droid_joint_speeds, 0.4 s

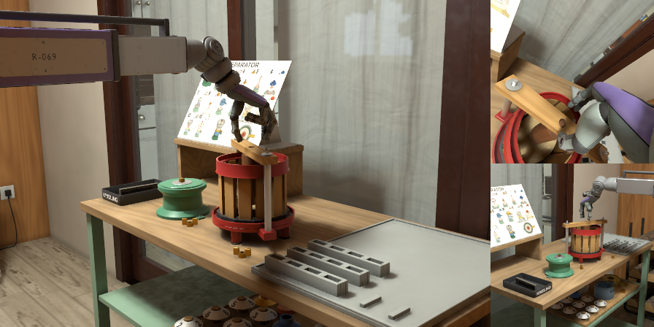R joints -16 90 171 -25 -60 41, 787 154 251, 0 -3 -100, 95 -32 1, 51, tips 15 14 122, 23 79 123, 6 80 123, -8 28 70, -17 31 61. Torso joints 696. Base. Camera -13 -948 456, 56 80 -20, 82 -58 -2

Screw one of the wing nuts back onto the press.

[0.00, 0.01, 0.001, 0.00, -0.01, -0.01, 0.43, 0.000, 0.000, 0.000, 0.000, 0.003, 0.000, 0.000, 0.000, 0.000, -0.001, 0.003, 0.011, 0.000, 0.005, 0.014, 0.000, 0.000, 0.000, 0.000]
